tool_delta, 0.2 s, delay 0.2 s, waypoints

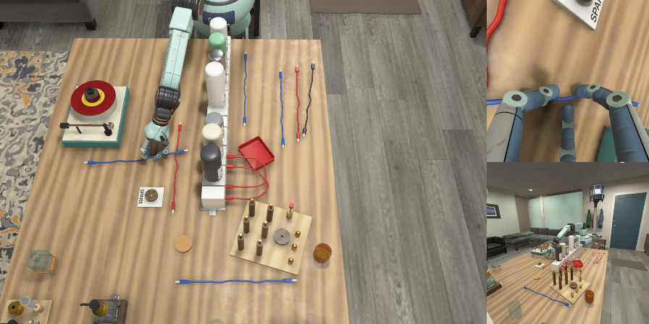R -363 1441 864, -34 82 -45, -94 -29 19, 27, tips 0 -22 147, 19 11 146, -19 11 147. Base. Camera 1469, 0 87 50, 100 0 0

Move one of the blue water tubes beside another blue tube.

R499499502499500500501t500500500i501500501m500500500 B500500500
